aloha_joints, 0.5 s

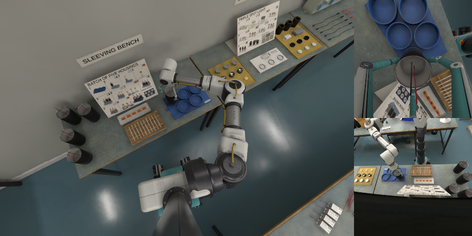R joints 77 32 -90 92 78 -83 -74, 617 -120 123, 0 0 -100, -70 71 0, 83, tips 0 -48 199, 42 25 199, -41 23 199. Torso joints 438. Base. Camera 38 -21 1157, 35 -8 -93, -24 -97 0
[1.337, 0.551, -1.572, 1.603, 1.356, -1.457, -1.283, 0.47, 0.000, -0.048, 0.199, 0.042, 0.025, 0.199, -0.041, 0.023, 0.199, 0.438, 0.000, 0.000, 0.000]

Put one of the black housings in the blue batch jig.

[1.334, 0.548, -1.573, 1.600, 1.352, -1.453, -1.284, 0.51, 0.000, -0.051, 0.199, 0.045, 0.026, 0.199, -0.044, 0.024, 0.199, 0.438, 0.000, 0.000, 0.000]
